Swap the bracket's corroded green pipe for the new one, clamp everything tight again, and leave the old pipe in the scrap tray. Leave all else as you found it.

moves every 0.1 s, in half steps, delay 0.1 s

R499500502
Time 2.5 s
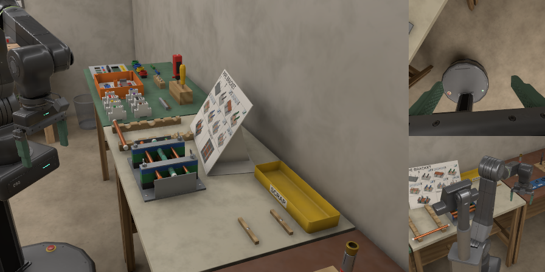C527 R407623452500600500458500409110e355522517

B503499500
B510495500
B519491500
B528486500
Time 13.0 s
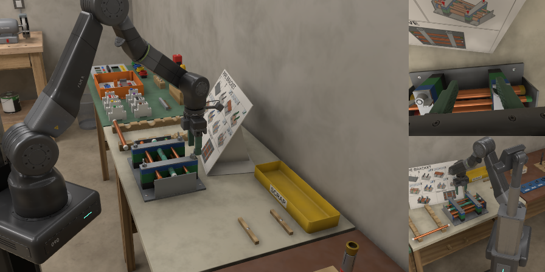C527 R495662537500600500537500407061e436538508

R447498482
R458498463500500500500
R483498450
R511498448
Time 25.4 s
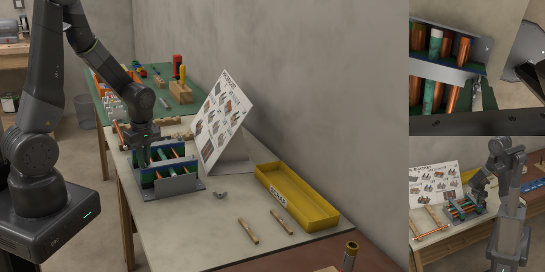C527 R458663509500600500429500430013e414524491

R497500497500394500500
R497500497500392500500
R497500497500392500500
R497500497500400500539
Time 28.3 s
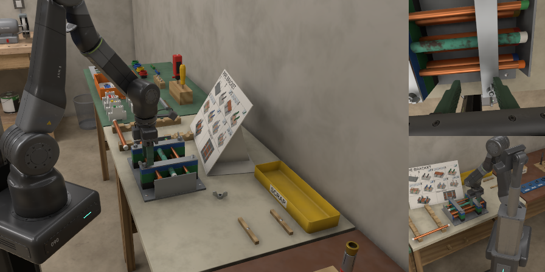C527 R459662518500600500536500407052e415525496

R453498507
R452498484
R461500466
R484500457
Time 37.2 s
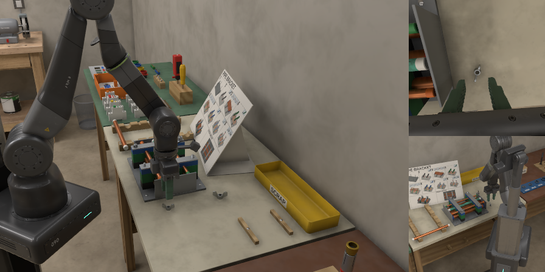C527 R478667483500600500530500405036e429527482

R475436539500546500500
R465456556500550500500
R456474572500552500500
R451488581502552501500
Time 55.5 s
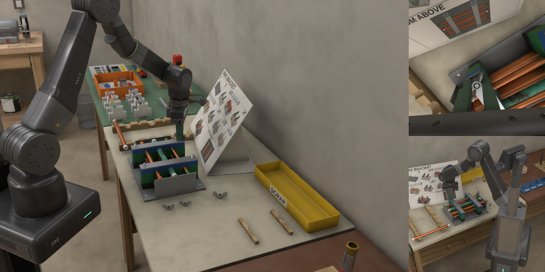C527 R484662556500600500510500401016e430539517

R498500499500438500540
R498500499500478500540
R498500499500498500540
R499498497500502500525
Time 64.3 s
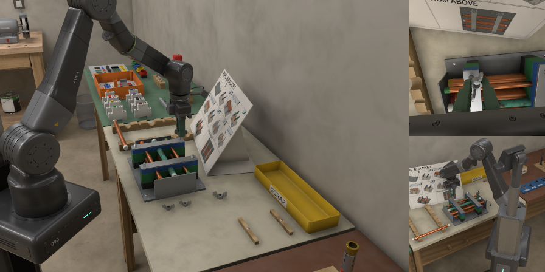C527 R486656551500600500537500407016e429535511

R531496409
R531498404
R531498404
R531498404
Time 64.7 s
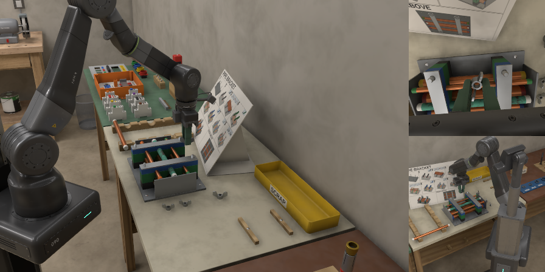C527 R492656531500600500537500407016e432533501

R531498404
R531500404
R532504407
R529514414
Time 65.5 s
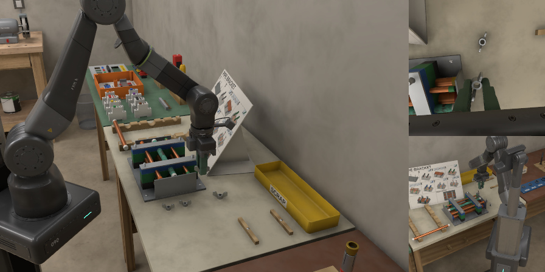C527 R505664494500600500537500407016e446537489

R501582489
R497568497
R498550499
R498532499
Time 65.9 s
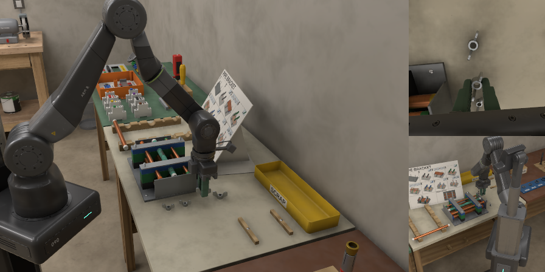C527 R506681492500600500537500407016e456545492

R498518499
R498508499
R496502498500498500520
hold
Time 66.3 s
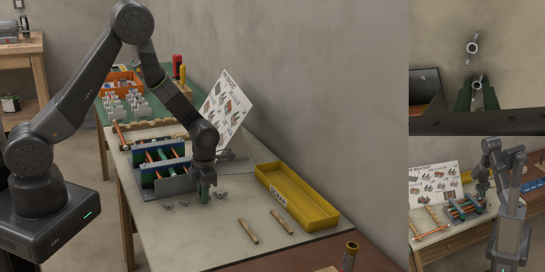C527 R506685492500600500537500407016e458547492

hold
hold
hold
hold
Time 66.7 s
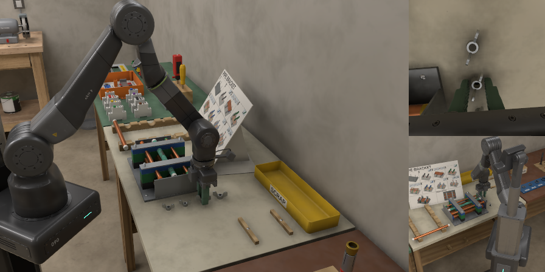C527 R506685492500600500537500407036e458547493

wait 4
R497498501
hold
hold
hold
R496486498
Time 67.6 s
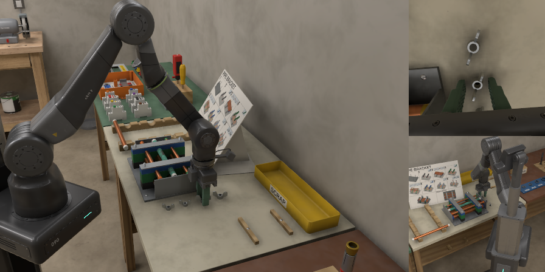C527 R506685492500600500537500407036e458547493

R496470498
R498446499
R497426501500500500512
R489412506
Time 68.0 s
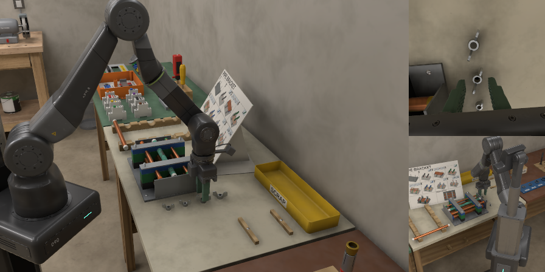C527 R505676492500600500537500407036e451540490

R480412515
R465428528
R452448537
R435468549
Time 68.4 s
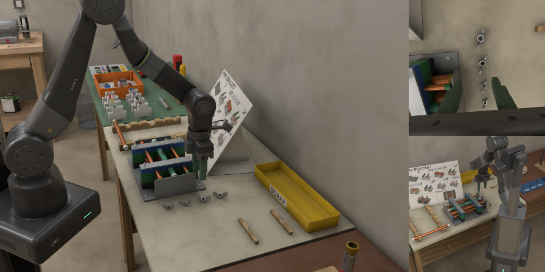C527 R501661496500600500537500407048e440533489

R426484560
R422496563
R427506558
R442518544
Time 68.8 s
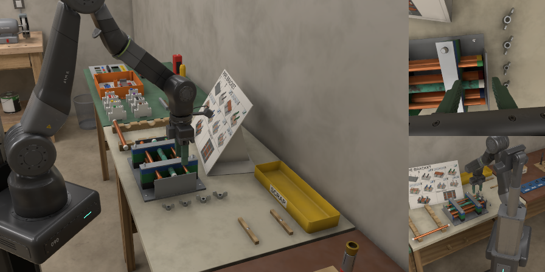C527 R484657510500600499537499407048e425528493

R462526529
R481532513
R494534504
R498526499
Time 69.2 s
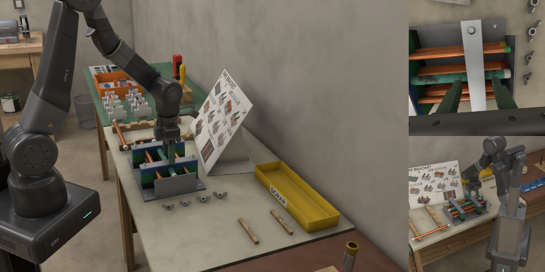C527 R477663516500600499537500407048e427530498

R499516497
hold
hold
R500498500501502498460
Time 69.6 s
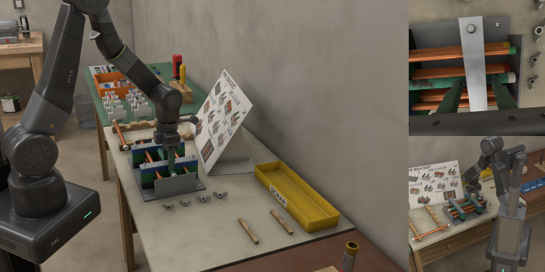C527 R477666516500600500537500407048e428530499

R498498499501502498460
R498498499500500500460
hold
R501500498500500500460
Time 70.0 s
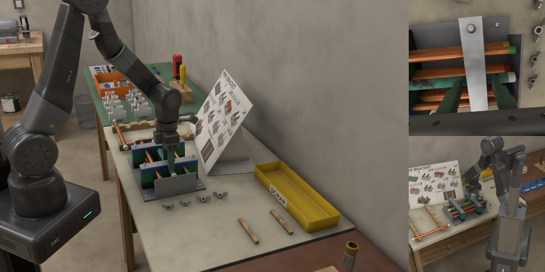C527 R477666516500600500537500407032e428530499

R499500497500500500490
R499500497500500500490
R499500497500500500490
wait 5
R498494499
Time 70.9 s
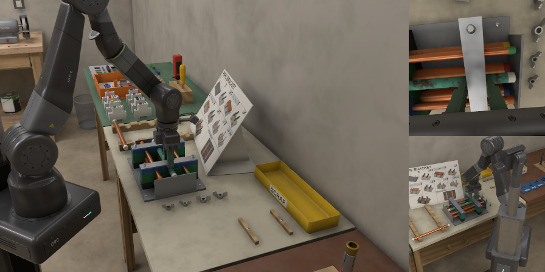C527 R477666516500600500537500407029e428530499

R498488499
R500476500
R499468497
R499456497
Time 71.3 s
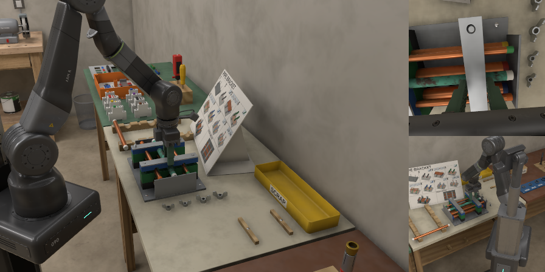C527 R477662516500600500537500407029e425529497

R500450496
R505458485
R512468466
R522476442
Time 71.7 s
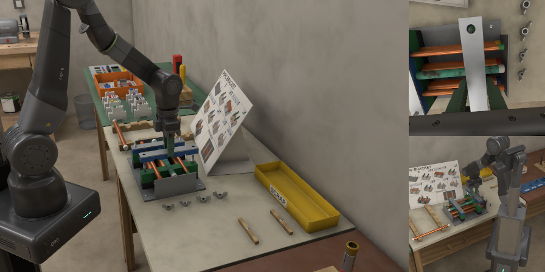C527 R478654514500600500537500407029e421526492

R530484421
R535492410
R537496407
R537500407
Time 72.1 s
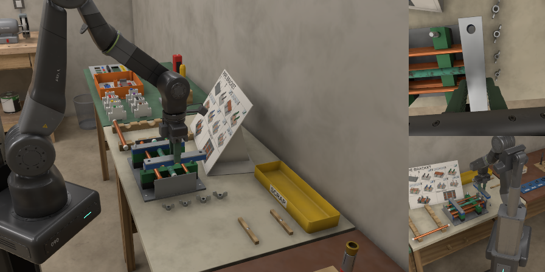C527 R485651497500600500537500407029e422525485

R534506408
R532520416
R528534429
R520554448
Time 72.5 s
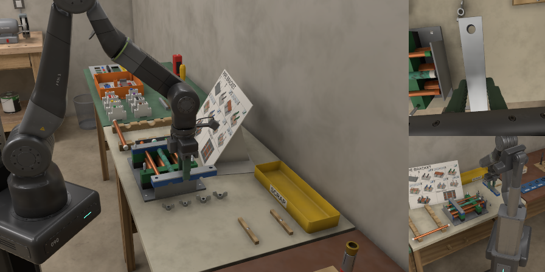C527 R493655476500600500537500407029e432527478

R512574466
R504584482
R499584493
R498570499
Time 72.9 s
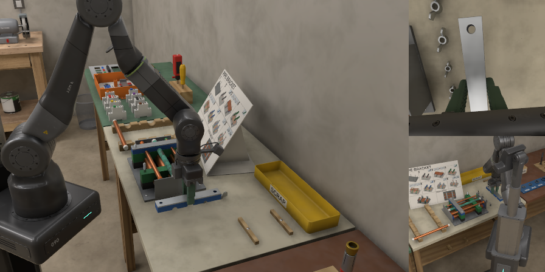C527 R495674471500600500537500407029e447536479

R498550499
R496530498
R496516498
R497506501
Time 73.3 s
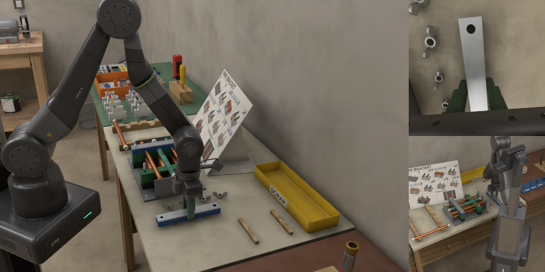C527 R495682471500600500537500407029e453540480

R497504501500500500516
hold
hold
hold
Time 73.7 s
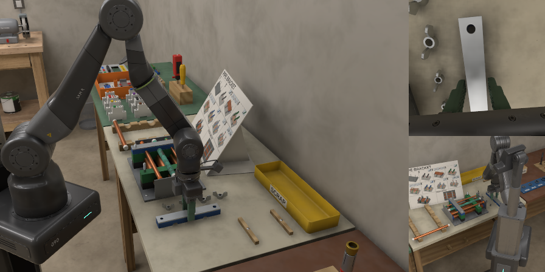C527 R495683471500600500537500407045e455541480

hold
hold
R498486499
R498468499
R498446499
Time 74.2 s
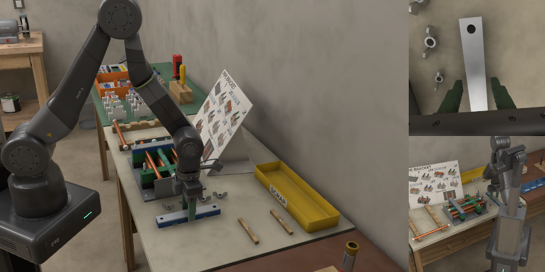C527 R495680471500600500537500407045e452539480

R496428500500500500503
R492418512
R487420527
R479434545
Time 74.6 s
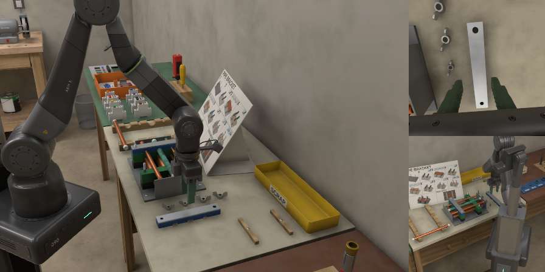C527 R494663474500600500537500407045e438530479

R474454561
R466474577
R461488588
R461496592
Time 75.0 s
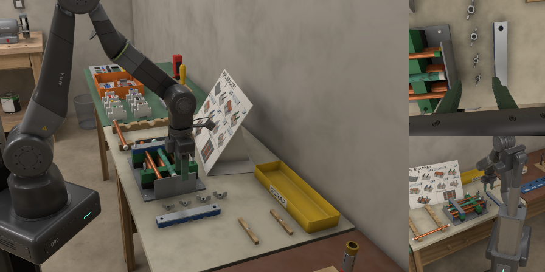C527 R488656488500600499537499407048e429527482

R461500592
R461500594
R461500594
R461500592
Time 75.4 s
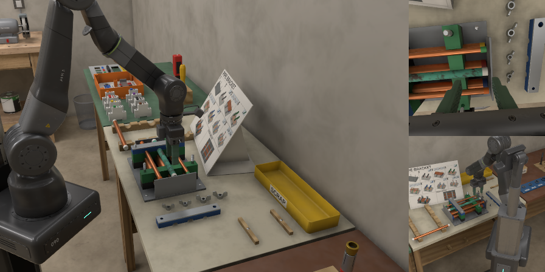C527 R479656512500600499537499407048e423526492

R461500592
R461500594
R461500592
R463502589
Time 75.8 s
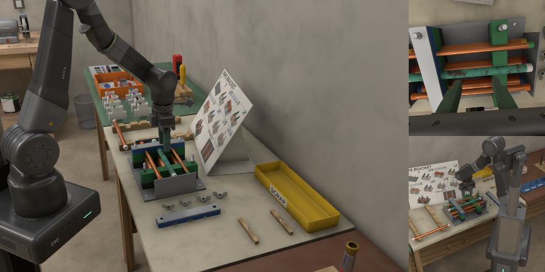C527 R470656533500600499537499407048e419528501

R466508583
R472518564
R481526542
R491532520
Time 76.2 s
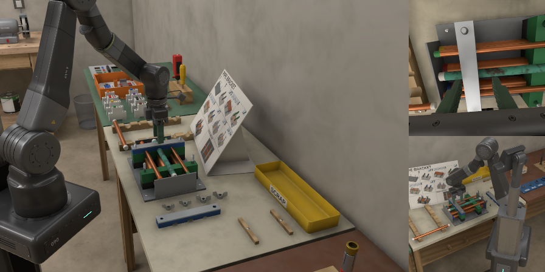C527 R464660548500600499537499407048e418531510

R498534504
R501526498
R501514498
R499506497
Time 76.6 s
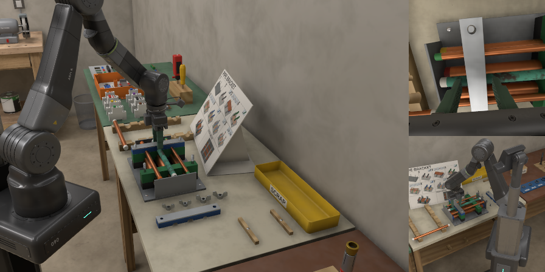C527 R464665549500600500537500407048e420533513

hold
hold
R501498498501500498460
R501498498501500498460
R499498497500500500460
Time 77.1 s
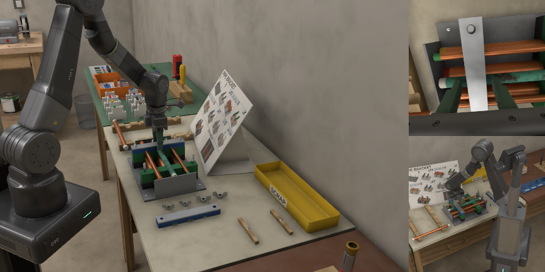C527 R464666549500600500537500407048e420533514

hold
R500500500502500501462
hold
R499500497500500500500
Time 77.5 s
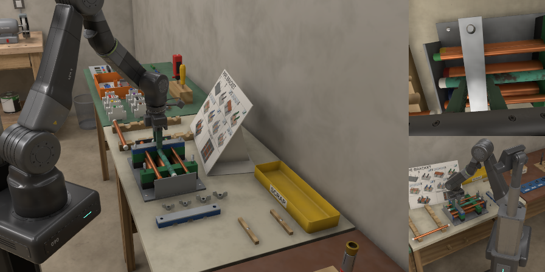C527 R464666549500600500537500407029e420533514

R499500497
hold
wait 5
R500494500
R500486500
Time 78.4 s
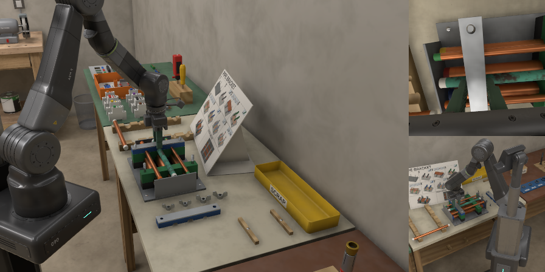C527 R464666549500600500537500407029e420533514

R499476497
R499468497
R501456498
R502450496
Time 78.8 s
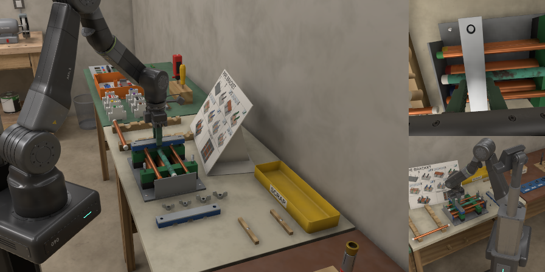C527 R464662549500600500537500407029e418531511

R506456483
R513466462
R525478437
R532486418
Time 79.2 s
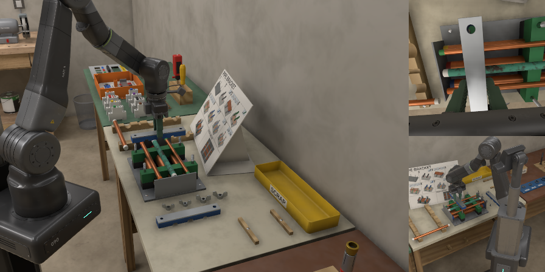C527 R466652543500600500537500407029e415527501

R537492407
R539496401
R539498401
R539498401
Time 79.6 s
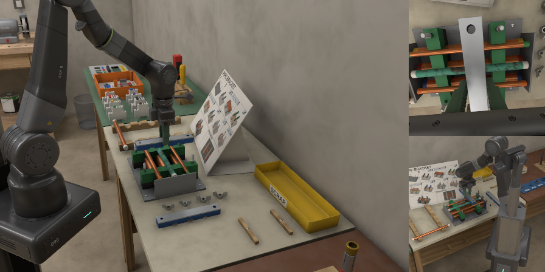C527 R475651523500600501537501407029e418525492

R539498401
R538498399
R538498399
R539498401
